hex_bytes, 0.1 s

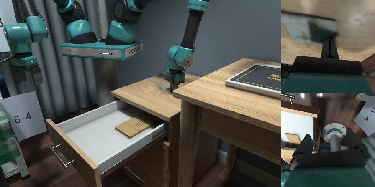R -485 260 775, 0 100 0, -91 0 42, 94. L 165 397 952, -6 100 5, 68 7 -73, 2. Camera 1011, -1 40 92, 100 3 0

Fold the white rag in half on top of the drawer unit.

800800800800800800000800800800800800800F1C
